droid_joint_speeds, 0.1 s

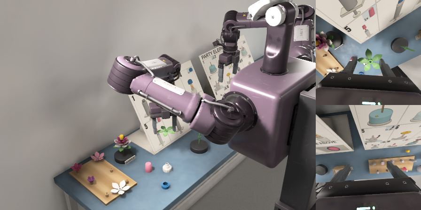R joints 138 58 -139 96 -81 22 118, 478 -388 197, 0 0 -100, 3 -100 0, 110. L joints 117 30 -115 113 -71 17 136, 430 102 145, 0 0 -100, -57 -82 0, 66. Torso joints 744. Base. Camera -390 903 922, 63 -59 -50, -70 -72 -3

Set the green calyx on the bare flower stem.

[0.03, -0.01, 0.01, -0.01, -0.03, 0.02, -0.01, 0.00, -0.05, -0.58, 0.29, -0.04, 0.01, 0.08, 0.60, 0.42, -0.013, 0.000, 0.000, 0.00]
